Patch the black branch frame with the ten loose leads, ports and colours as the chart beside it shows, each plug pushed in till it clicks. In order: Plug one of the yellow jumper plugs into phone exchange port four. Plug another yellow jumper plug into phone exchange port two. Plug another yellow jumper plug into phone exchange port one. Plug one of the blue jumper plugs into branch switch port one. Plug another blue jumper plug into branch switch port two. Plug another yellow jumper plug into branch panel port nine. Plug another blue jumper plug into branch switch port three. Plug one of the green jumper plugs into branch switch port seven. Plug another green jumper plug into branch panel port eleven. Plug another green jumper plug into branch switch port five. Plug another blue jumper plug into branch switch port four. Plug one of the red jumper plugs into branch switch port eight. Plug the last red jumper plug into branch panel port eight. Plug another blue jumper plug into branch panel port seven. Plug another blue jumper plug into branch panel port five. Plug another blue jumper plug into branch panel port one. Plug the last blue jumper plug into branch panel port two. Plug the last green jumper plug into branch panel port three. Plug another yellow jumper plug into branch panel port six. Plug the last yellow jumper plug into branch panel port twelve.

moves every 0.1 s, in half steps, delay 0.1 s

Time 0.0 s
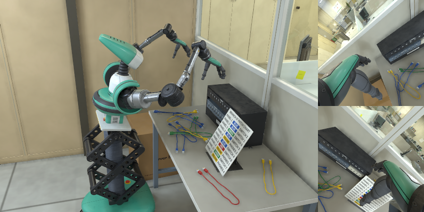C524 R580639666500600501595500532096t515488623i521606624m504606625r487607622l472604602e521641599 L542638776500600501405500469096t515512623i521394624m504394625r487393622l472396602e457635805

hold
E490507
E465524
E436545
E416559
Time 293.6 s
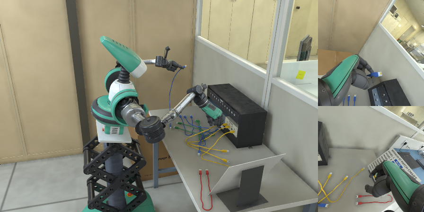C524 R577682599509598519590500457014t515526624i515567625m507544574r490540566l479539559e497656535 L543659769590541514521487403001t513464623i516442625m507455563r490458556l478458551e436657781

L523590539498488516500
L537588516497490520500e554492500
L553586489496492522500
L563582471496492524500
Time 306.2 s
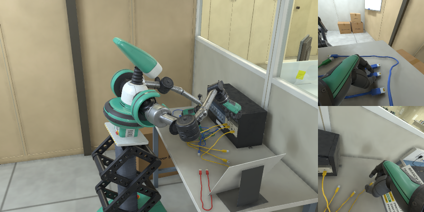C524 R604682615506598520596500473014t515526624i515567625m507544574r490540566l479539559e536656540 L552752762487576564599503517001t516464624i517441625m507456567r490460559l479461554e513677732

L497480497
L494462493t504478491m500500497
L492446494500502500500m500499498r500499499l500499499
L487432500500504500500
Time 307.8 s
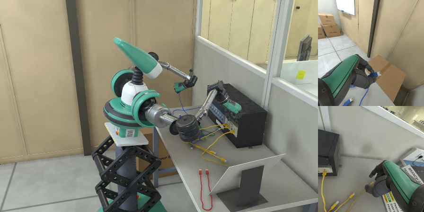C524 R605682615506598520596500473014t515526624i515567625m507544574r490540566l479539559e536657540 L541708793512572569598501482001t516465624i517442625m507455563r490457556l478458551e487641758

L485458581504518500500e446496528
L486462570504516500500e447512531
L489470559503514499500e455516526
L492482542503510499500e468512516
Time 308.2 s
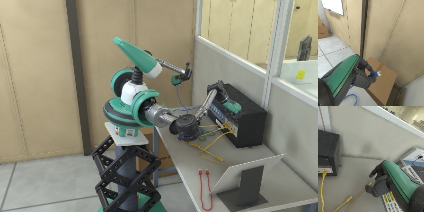C524 R604682615506598520596500473014t515526624i515567625m507544574r490540566l479539559e536656540 L538699809520570568595501470001t517465624i517442625m507455563r490457556l478458551e476640764

L495486526503506499500e478506510
Le489506506
hold
hold
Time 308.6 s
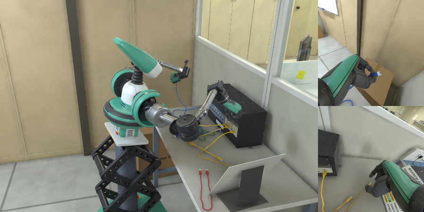C524 R605682615506598520596500473014t515526624i515567625m507544574r490540566l479539559e536656540 L538697814523570568594501466001t517465624i517442625m507455563r490457556l478458551e471642766

hold
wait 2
L500498500
hold
hold
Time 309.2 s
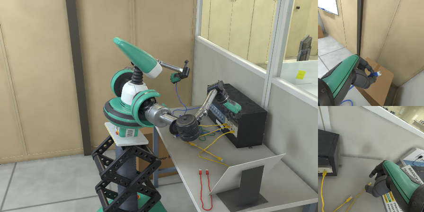C524 R604682615506598520596500473014t515526624i515567625m507544574r490540566l479539559e536656540 L538697814523569568594501467001t517465624i517442625m507455563r490457556l478458551e471642766

hold
hold
hold
hold
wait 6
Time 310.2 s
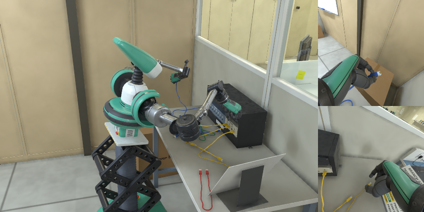C524 R604682615506598520596500473014t515526624i515567625m507544574r490540566l479539559e536656540 L538697814523569568594501467001t517465624i517442625m507455563r490457556l478458551e471642766

hold
hold
hold
hold
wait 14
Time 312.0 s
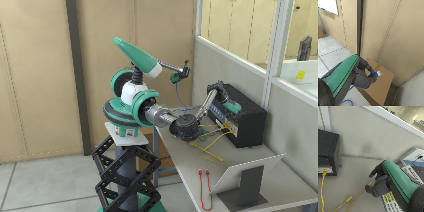C524 R604682615506598520596500473014t515526624i515567625m507544574r490540566l479539559e536656540 L538697814523569568594501467001t517465624i517442625m507455563r490457556l478458551e471642766

hold
hold
hold
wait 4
L503500499 B500500501
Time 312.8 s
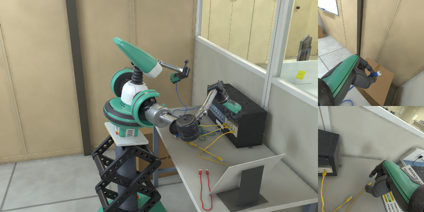C524 R604682615506598520596500473014t515526624i515567625m507544574r490540566l479539559e536656540 L538697814523569568594501467001t517465624i517442625m507455563r490457556l478458551e471642766

L509500495500502500500 B500500504
L518498490500504500500 B501500507
L526498486500506500500 B501500511
L534500483500506500500t502478492 B501500515
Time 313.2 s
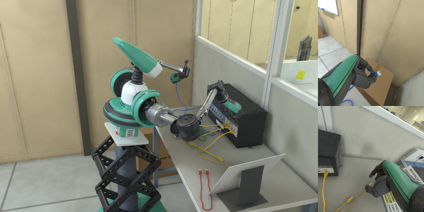C524 R605682617505598520597500474014t515526624i515567625m507544574r490540566l479539559e537656540 L538697813523569568594501466001t517465624i517442625m507455563r490457556l478458551e472642766

L539500479500508500500 B500500518
L544498475500508500500 B501500520
L548498473500510500500 B501501521
L551500473501510498500 B501501522
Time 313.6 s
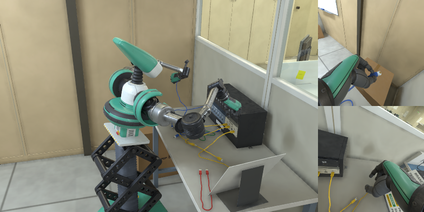C524 R606682625504598520598500479014t515526624i515567625m507544574r490540566l479539559e542656544 L538697813523569568594502466001t517465624i517442625m507455563r490457556l478458551e472642764

L551502473501510498500 B500500523
L547498474500508500500 B501500522
L545496475500508500500 B501501521
L541498478500508500500 B501501519
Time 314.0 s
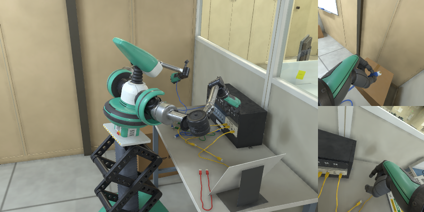C524 R607682635503598520599500486014t515526624i515567625m507544574r490540566l479539559e549656550 L538697813523569568594501466001t517465624i517442625m507455563r490457556l478458551e472642763

L534502484500506500500 B500500516
L527498484500506500500 B500500512
L518498488 B500500509
L510498492
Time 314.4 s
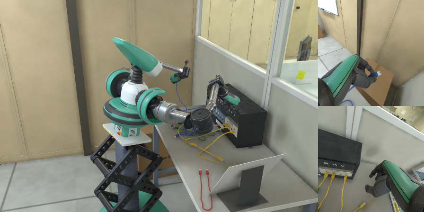C524 R608682642502598520599500490014t515526624i515567625m507544574r490540566l479539559e553656555 L538697814523569568594502466001t517465624i517442625m507455563r490457556l478458551e472643761

hold
hold
hold
hold
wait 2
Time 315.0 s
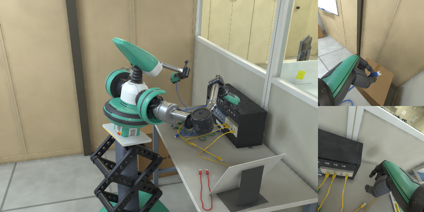C524 R608682642502598521600500490014t515526624i515567625m507544574r490540566l479539559e554656556 L538697813523569568594501466001t517465624i517442625m507455563r490457556l478458551e472643761

hold
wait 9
R494504505501506498500
R485510514504514498500
R475520529506526499500
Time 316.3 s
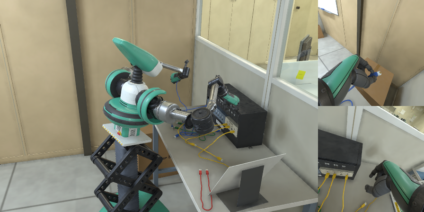C524 R607683643503598521599500488014t515526624i515567625m507544574r490540566l479539559e554656556 L538697813523569568594502466001t517465624i517442625m507455563r490457556l478458551e472643761

R465528539507536497500
R454536549508546496500 L500500500
R448542554512552494500 Lt501478491
R444542556510556492500
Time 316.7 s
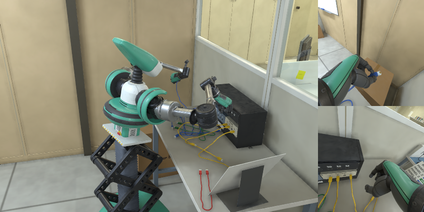C524 R600689652512596525592499461014t515526624i515567625m507544574r490540566l479539559e560653563 L538697813523569568594502466001t517465624i517442625m507455563r490457556l478458551e472643761

R441542557510558492500e551470609
R439542557510558492500e542462622
R436544553510556490500e529456634
R435542552508556488500e514452646
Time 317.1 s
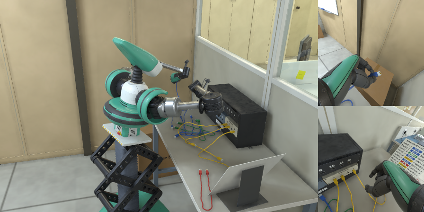C524 R588698664527593524569498428014t515526624i515567625m507544574r490540566l479539559e570647584 L538697813523569568594502466001t516465624i517442625m507455563r490457556l478458551e472643761

R432538553506558487500e498450650
R430540551505558489500e482458653
R426542551505556489500e463464652
R424540554504556488500e450474646
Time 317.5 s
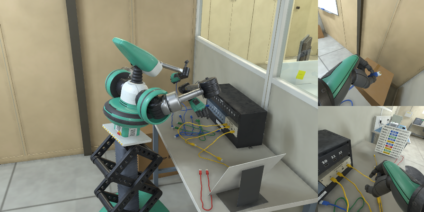C524 R574707674543589513534497406014t515526624i515567625m507544574r490540566l479539559e570637615 L538697813523569568594502466001t516465624i517442625m507455563r490457556l478458551e472643761

R421540555502556487500e446496635
R416540554502556487500e447524622
R416542551501556488500e457552601 Le500498500
R424544540501556488500e474580577
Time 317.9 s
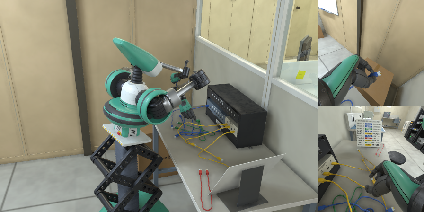C524 R558715684554584494494496400014t515526624i515567625m507544574r490540566l479539559e559636644 L538697813523569568594501466001t516465624i517442625m507455563r490457556l478458551e472643761

R438550523498556489500e490596549
R461554497498556489500e505592521
R478562472495554489500e514572497
R499562456496550492500
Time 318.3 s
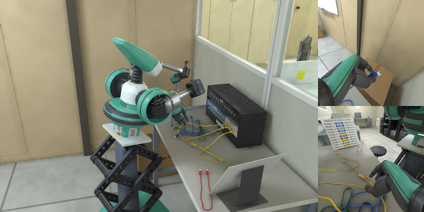C524 R546726686553579470455496411014t515526624i515567625m507544574r490540566l479539559e556654656 L538698813523569568594501466001t516465624i517442625m507455563r490457556l478458551e472643760

R509560448496542492500
R516554453496530495500
R515542464499518497500
R513530477
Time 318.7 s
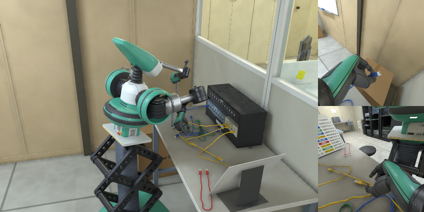C524 R548737676547575453432496426014t515526624i515567625m507544574r490540566l479539559e560663652 L538697813523569568594501466001t516465624i517442625m507455563r490457556l478458551e472643760

R509518487500502500500
R505508493
Lt504478491
hold
